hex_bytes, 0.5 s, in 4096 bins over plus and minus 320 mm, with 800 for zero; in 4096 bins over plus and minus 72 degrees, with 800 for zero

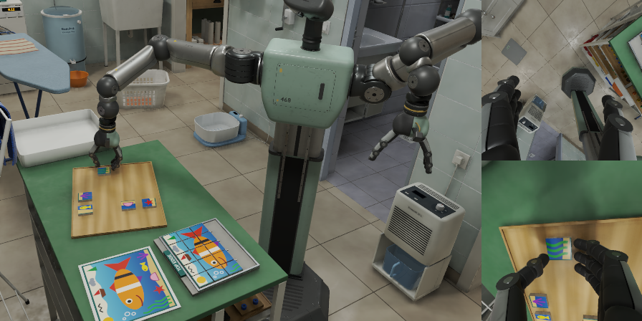R -454 953 1525, -11 99 -2, 95 11 28, 39, tips 0 -30 145, 23 28 146, 0 28 147, -23 28 147. L 491 621 1107, 0 100 0, -98 0 20, 126, tips 0 76 145, 23 -74 147, 0 -74 147, -23 -74 147. Base. Camera 1003, 4 51 86, 100 -7 0

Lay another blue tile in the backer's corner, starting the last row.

80A7F8827803800806B06800800800800800800800800800800800800800800800800800800000800800800800800800800800800800800800800800800
